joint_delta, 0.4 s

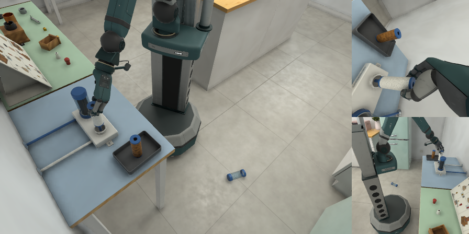R joints 5 20 118 -6 -48, 626 -61 968, 29 -48 -83, 85 53 0, 29, tips 15 23 124, 21 68 126, 4 66 125. Torso joints 599. Base. Camera 1016 343 1566, -60 -15 -78, -32 95 6

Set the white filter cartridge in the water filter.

R505520496490526485t501516496i499488497m500497499 B500500500
